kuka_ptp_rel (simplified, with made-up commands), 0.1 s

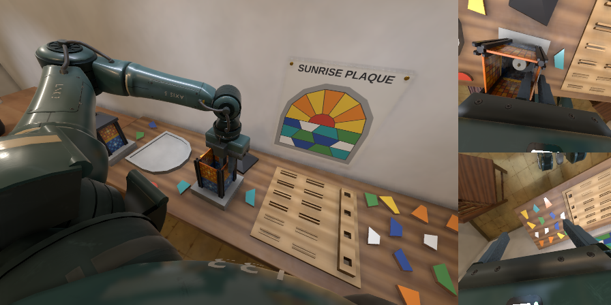R joints -14 131 35 104 -47 94 -147, 373 -303 393, 0 0 -100, 0 100 0, 110. L joints 114 66 -122 123 -87 77 62, 370 283 134, -1 0 -100, 15 -99 0, 15. Torso joints 408. Base. Head 39 42. Camera 94 52 522, 57 46 -67, 63 -78 0

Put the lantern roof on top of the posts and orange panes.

L: PTP_REL {A1 0.56, A2 0.12, A3 0.40, A4 0.07, A5 0.62, A6 0.70, A7 -0.11}
